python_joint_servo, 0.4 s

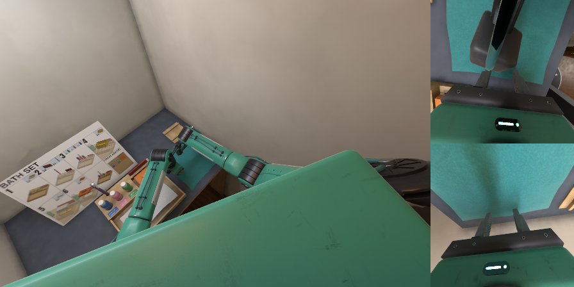R joints 29 0 -36 54 -5 -79 -86, 636 -142 43, 18 -33 -93, 87 49 0, 48. L joints 16 -2 -29 71 14 -75 -34, 546 17 43, 11 -20 -97, -87 -48 0, 48. Torso joints 929. Base. Head -21 57. Camera 116 -27 888, 51 -20 -84, -36 -93 0
right.servo_j([0.513, 0.004, -0.629, 0.934, -0.087, -1.382, -1.505])
right.gripper.move(0.048)
left.servo_j([0.276, -0.029, -0.501, 1.247, 0.237, -1.314, -0.602])
left.gripper.move(0.048)
torso.move(0.929)
base.move(0.000, 0.000, 0.000)
head.move(-0.370, 0.994)

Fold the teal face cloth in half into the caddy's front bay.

right.servo_j([0.525, -0.009, -0.633, 0.858, -0.090, -1.320, -1.495])
left.servo_j([0.282, -0.037, -0.504, 1.187, 0.237, -1.261, -0.610])
